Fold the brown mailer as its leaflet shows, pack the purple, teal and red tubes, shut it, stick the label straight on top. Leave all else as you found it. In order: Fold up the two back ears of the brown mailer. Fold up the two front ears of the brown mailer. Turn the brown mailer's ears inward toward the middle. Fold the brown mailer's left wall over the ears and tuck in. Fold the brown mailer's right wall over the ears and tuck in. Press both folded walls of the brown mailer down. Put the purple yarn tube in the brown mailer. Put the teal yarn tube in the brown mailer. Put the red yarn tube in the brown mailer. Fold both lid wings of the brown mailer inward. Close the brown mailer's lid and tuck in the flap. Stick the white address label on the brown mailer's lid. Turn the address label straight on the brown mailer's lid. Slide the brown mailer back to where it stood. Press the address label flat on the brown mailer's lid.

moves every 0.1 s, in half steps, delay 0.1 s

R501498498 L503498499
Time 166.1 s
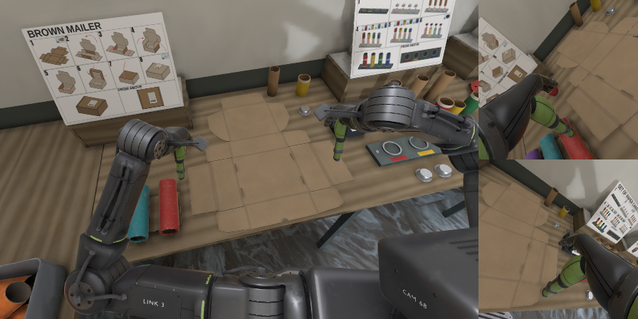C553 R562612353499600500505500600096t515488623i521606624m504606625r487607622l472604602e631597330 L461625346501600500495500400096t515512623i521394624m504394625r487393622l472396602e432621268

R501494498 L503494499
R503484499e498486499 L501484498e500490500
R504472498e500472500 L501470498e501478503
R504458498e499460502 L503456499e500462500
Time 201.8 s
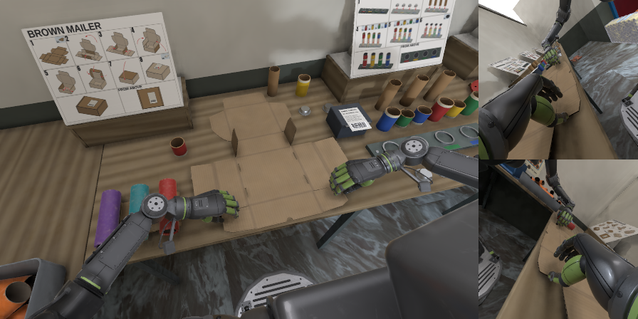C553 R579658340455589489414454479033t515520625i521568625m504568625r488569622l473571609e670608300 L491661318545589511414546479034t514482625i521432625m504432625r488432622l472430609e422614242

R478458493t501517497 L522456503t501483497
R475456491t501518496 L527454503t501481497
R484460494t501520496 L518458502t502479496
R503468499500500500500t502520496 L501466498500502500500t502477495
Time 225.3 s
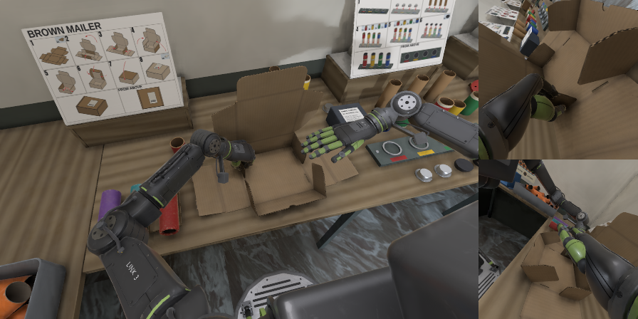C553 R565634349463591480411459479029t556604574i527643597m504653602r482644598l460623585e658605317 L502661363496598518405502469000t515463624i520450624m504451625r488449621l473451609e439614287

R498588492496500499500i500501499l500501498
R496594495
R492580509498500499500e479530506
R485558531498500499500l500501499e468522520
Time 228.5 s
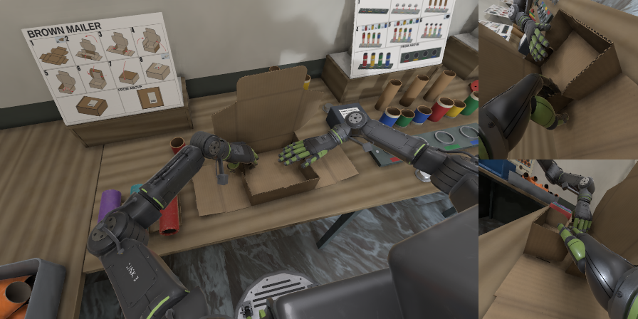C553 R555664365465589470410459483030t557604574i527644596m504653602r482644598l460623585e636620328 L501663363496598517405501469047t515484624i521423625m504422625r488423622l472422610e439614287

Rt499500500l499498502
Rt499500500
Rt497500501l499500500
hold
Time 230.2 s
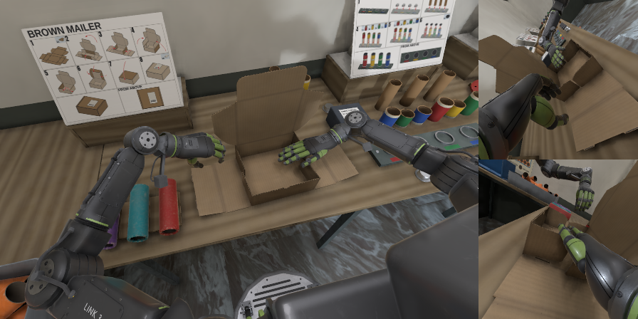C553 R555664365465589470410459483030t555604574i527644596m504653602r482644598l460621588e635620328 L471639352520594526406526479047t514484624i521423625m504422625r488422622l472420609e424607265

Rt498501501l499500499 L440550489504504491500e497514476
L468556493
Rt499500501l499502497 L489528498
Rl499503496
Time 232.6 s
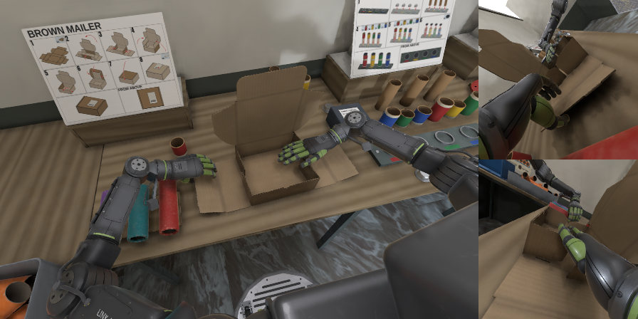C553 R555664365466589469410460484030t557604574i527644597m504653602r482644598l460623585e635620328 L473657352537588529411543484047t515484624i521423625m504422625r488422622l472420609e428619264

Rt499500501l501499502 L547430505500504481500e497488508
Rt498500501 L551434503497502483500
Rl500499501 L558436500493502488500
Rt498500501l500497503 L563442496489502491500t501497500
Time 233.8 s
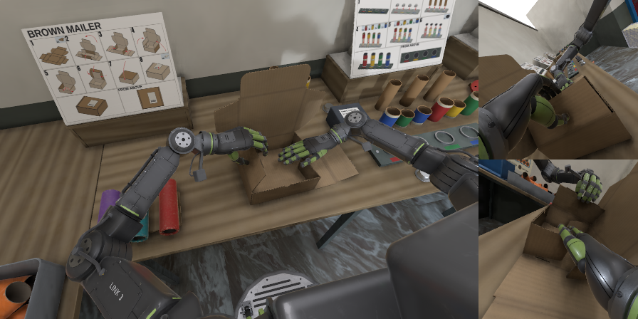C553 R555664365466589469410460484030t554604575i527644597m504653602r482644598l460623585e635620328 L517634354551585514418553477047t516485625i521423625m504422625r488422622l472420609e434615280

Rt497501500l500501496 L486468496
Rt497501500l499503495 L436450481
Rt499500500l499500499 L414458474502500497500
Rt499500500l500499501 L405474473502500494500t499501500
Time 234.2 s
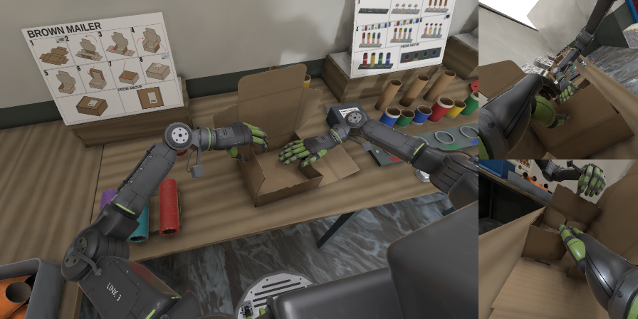C553 R555664365466589469410460484029t553605574i527644596m504653602r482644598l460624581e635620328 L503625350552584515419554478044t516482624i521423625m504422625r488422622l472420609e430612275

Rl500498503 L403488472502500494500t499502500e470488444
Rt498501501 L404500475502500494500e475488447
Rl500499502 L406512476e482494455
Rt499500501l500499502 L406522479499500497500t500501500e487496462
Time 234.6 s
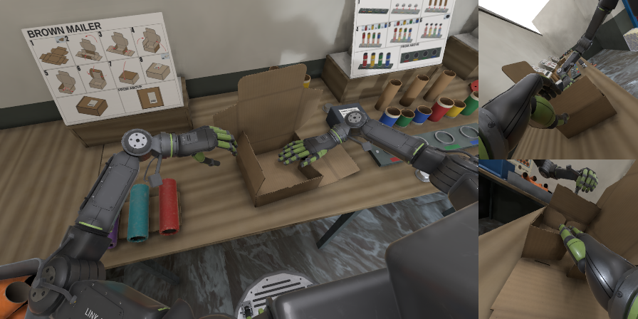C553 R555664365466589469410460484029t553605575i527644597m504653602r482644598l460623583e635620328 L484626345555582516421557478046t515483624i521423625m504422625r488422622l472420609e424610263

Rt501499500 L407528481499502497500
Rl500499502 L408532483
Rt502499500 L408532483500500500500
Rl499501499 L430526487500500500500
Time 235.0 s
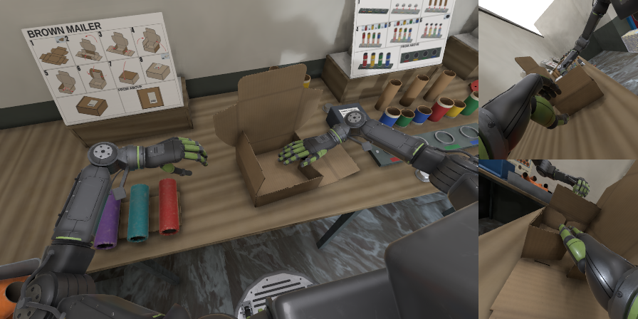C553 R555664365466589469410460484029t554604574i527644597m504653602r482644598l460623584e635620328 L461633341556581517422559478046t515484624i521423625m504422625r488422622l472420609e423610258

Rt502499500l499501500 L467512495
hold
Rl500499502 L504498501
Rt502499501
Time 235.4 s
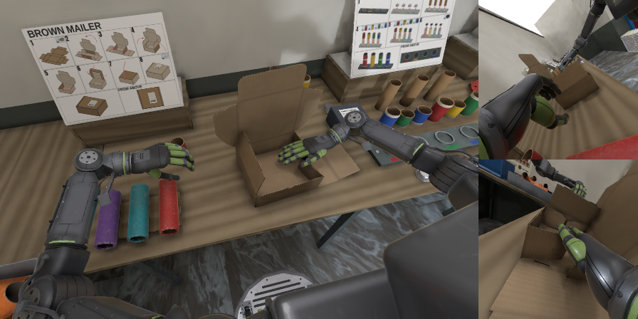C553 R555664365466589468410460484030t556604573i527644597m504653602r482644598l460624584e635620328 L459634340556581516422559478046t515484624i521423625m504422625r488422622l472420609e423610258

hold
Rt500499501 Lt517519499i500485500m500484500r500484500l503495500
Rt497500501 Lt516525499i499490501m500481501r500481500l502487497
Rt495501502 Lt516528496i499492500m500481500r500483499l501486496
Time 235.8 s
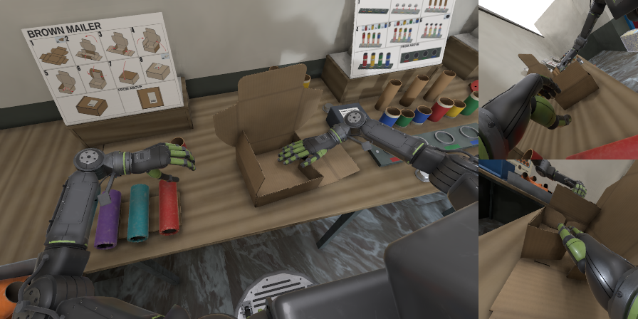C553 R555664365466589468410460484030t556604574i527644596m504653602r482644598l460624584e635620328 L459634340556581516422559478073t528499625i521412626m504409626r488409622l474414609e423610258

Rt495501502 Lt516525492i500496501m500485500r500489500l499488496
Lt516521488i500495500m500490499r500492500
Rt496501501 Lt515516488i500495500r500494500l499496499
Lt512510491i500494500r500495500l500497499
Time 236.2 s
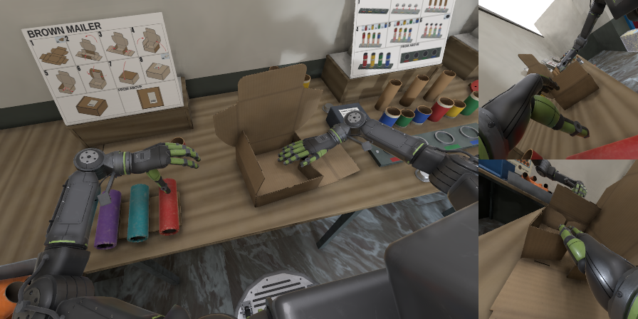C553 R555664365466589469410460484029t552605575i527644597m504653602r482644598l460624584e635620328 L459634340556581516422559478096t549529611i520406626m504394625r488396622l473401605e423610258

Lt509504495m500499500l500496499
Rt499500500 Lt511500495i500494499l499496498
Rt500499500 Lt516499493i501492498l499497498
Rl500499500 Lt516498492
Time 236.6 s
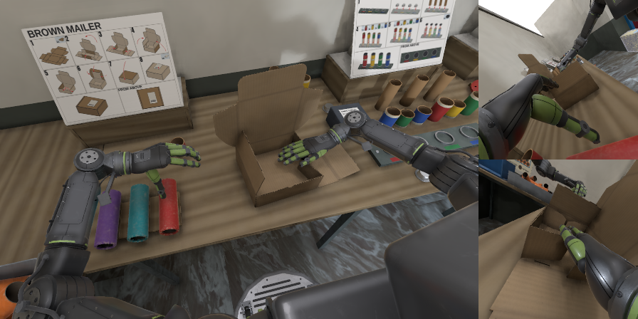C553 R555664365466589469410460484029t551605575i527644596m504653602r482644598l460624584e635620328 L459634340556581516422559478096t562530605i521398626m504393625r488393622l473399604e423610258

Rt499500500 Lt514498493
Rl500498501 Lt515498490
Rl500498502 Lt513498491
Rt499501500 Lt515497488
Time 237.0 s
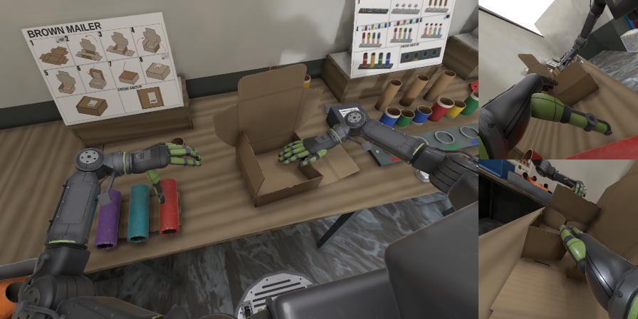C553 R555664365466589469410460484029t551605574i527644597m504653602r482644598l460622586e635620328 L459634340556581516422559478096t584525594i521394624m504393625r488393622l473399604e423610258

L503498502t514496487
Rt498501500l500498501 Lt514496485
Rt498500501l501499502 Lt512496486
Rt499500501l500499501 Lt509496489
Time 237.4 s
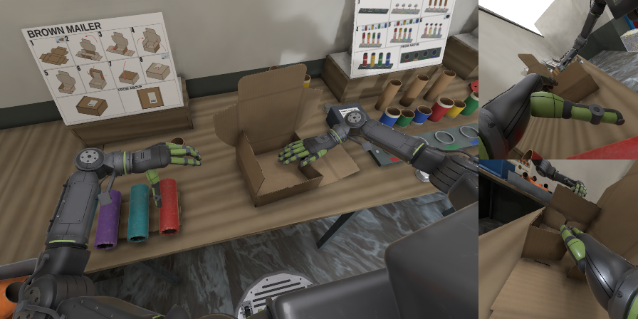C553 R555664365466589469410460484028t551606574i527644597m504653602r482644598l461620587e635620328 L459634341556581516422559478096t600520578i521394624m504393625r488393622l473399604e423610258

Lt507496492
Rt500499500 L509500501
Rt501499500l500501500 L537504505500498500500
L568510514501496498500e503508499
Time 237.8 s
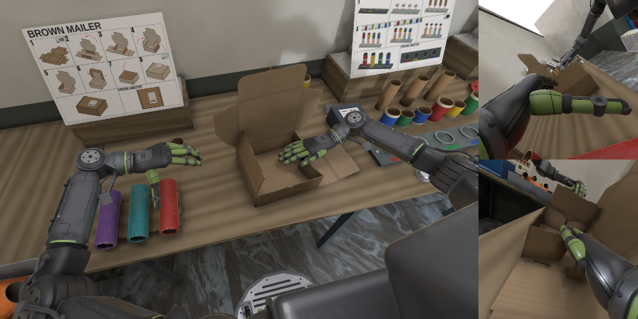C553 R555664365466589469410460484029t551605574i527644597m504653602r482644598l461621587e635620328 L463635341556581517422559478096t607515571i521394624m504393625r488393622l473399604e423611258

Rt501500501 L583512516e506512506
Rt500500501l499501499 L584512517501496498500e508516510
Rt498500501l499502498 L585514516499496497500e511518512
Rt498500500 L583514516499496497500
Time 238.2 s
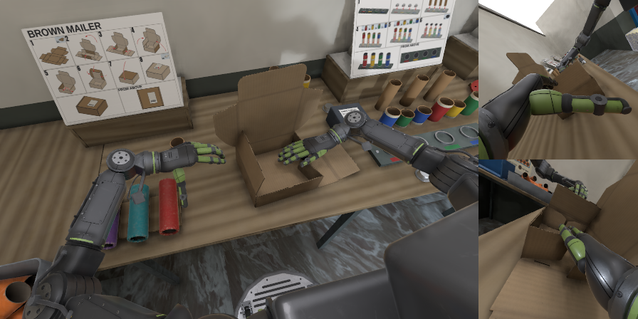C553 R555664365466589469410460484029t553605574i527644597m504653602r482644598l460623585e635620328 L481638345557580518424560476096t607515571i521394624m504393625r488393622l473399604e425614260

Rl500501499 L574516518501496498500
Rt498500501l500499501 L567522518501498498500
Rt497501501l500498502 L564526519
L562530519
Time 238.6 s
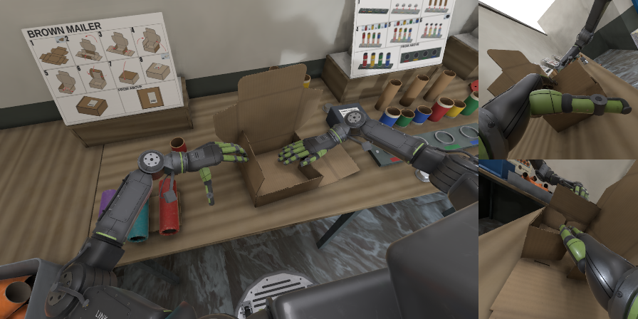C553 R555664365466589469410460484028t551605574i527644597m504653602r482644598l460623585e635620328 L496642348558579519425561475096t607515571i521394624m504394625r488393622l473399604e429620265

Rl500500499 L556542520497500512500e518508534
Rt501499500 L553558518493500524500e516496542
L542568516493498522500m501498501
Rt502499500l500500501 L529574510494498516500
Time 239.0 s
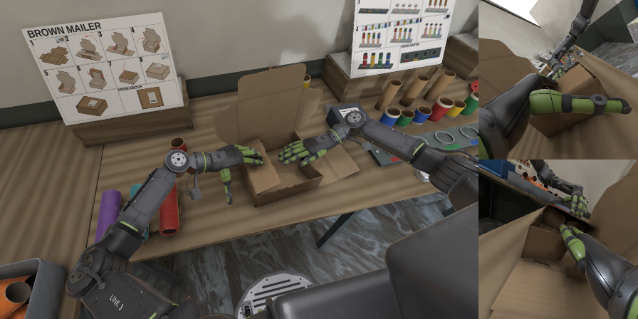C553 R555664365466589469410460484028t551605574i527644597m504653602r482644598l460623584e635620328 L506654352548586516418551473096t607515571i522394624m504392625r488393622l473399604e433621272

Rt500500501l499500501 L514568504496500509500i499501500
Rt499500501 L506556502i499503501m500503501
L509534504500500500500i498506502m499505501
Rt500499500l500499501 L514512507501500498500i499508503m499504500l499496498
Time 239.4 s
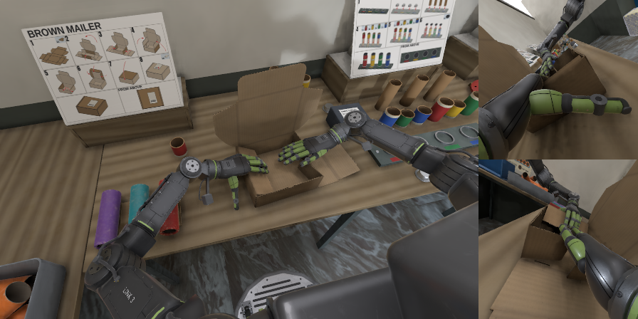C553 R555664365466589469410460484028t551605574i527644597m504653602r482644598l460624584e635620328 L510665353545588516417548473096t607515571i520395624m504395626r488393622l472398603e437626274

L517508507501500496500i500509503m500500499l499495497
Rt499500500 L520508506i501508502l498494496
Rl500500499 Li502500500l499497498
Rl500499500 L509510501500500500500i502492498l500501500
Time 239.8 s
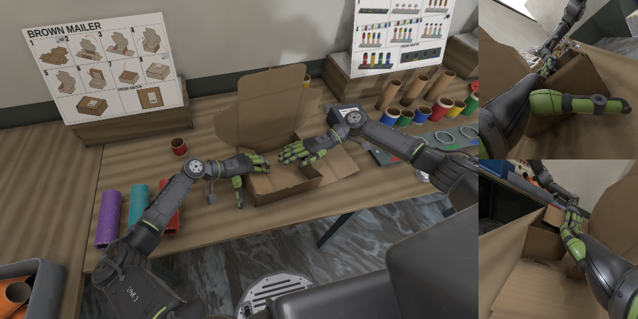C553 R555664365466589468410460484028t550605574i527644597m504653602r482644598l460623585e635620328 L512665354547587517418550473096t607515571i521401626m504394625r488393622l471395602e439628275

Rt499500501 L504508501i502489497
Rt498500501l500499501 Li501490496
Li499493497
Li498498499
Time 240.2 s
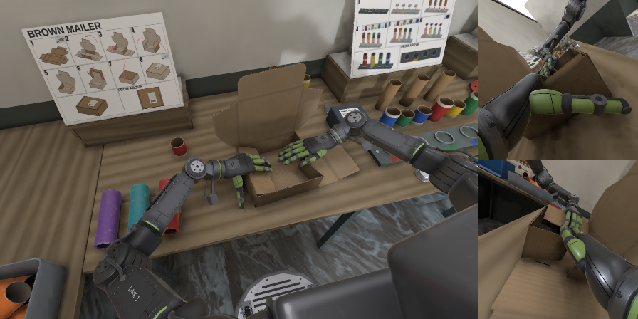C553 R555664365466589468410460484028t549605574i527644597m504653602r482644598l460622585e635620328 L512665354547586517418550473096t607515571i522388622m504394625r488393622l472398604e439628275

Li498504502l499495497
L503510499l499494496
L502516497496500502500i500506503l499494496
L502524497i500509503l500498499
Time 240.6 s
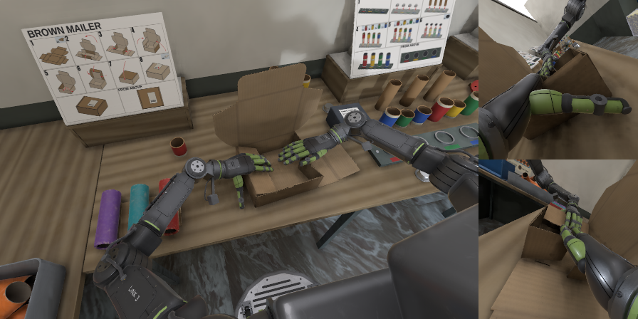C553 R555664365466589468410460484028t549605574i527644597m504653602r482644598l460622585e635620328 L512665354546587517417549472096t607515571i521393624m504394625r488393622l472395602e439628275

Rl500500501 L503530495495502504500i501511504l500499500
L504534493495502504500i501509503
L504524493497502498500i501500500e501504498
Rl501500500 L504512493497502493500i500493498e501506496
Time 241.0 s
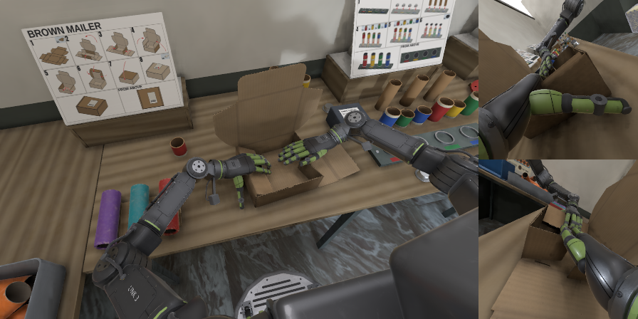C553 R555664365466589468410460484028t549605574i527644596m504653602r482644598l460623585e635620328 L512666354545587517417548473096t607515571i522401626m504394625r488393622l471395602e438627275

L504510493i499485495
Rl500501500 Li498485494l500501500
L503512495498500496500i498486494
Li499493497
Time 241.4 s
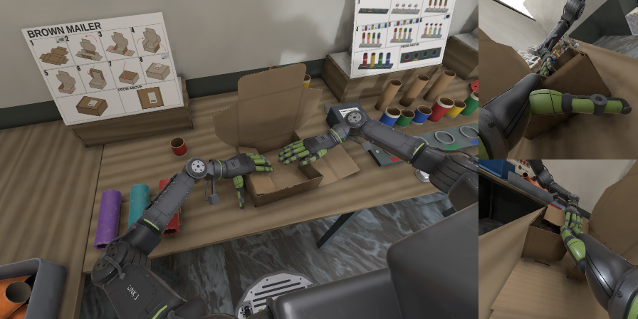C553 R555664365466589468410460484028t549605574i527644597m504653602r482644598l461624584e635620328 L513665354547587517418550473096t607515571i520384620m504394625r488393622l471396602e438627275

Rt500501500l499499501 L503512495i500504502l501502501
Li501510505l502505503
Lt496501506i502507503m500507500r500506500l501506504
Rt498500500 Lt488498520i501507503m500519501r499515502l500516506
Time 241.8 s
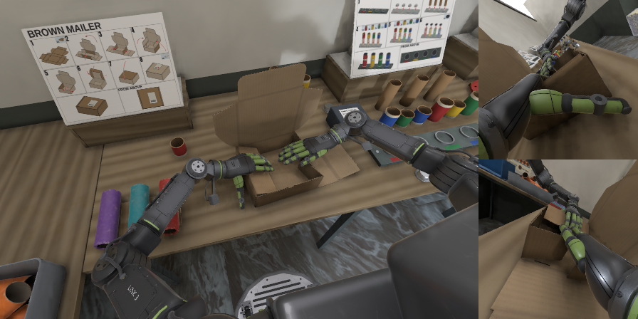C553 R555664365466589468410460484028t551606574i527644597m504653602r482644598l460623585e635620328 L513665354547587517418550473096t606515572i521391623m504396625r488395622l472400604e438627275

Rt500499500 Lt487499520i501516505m499519501r498520503l496517506
Rt502499500 Li501519505m498515502r497520501l497517505
Rt504499501 Li503520504m499518497r498519499l498518503
Li502520502m500518496r500519498l499518502
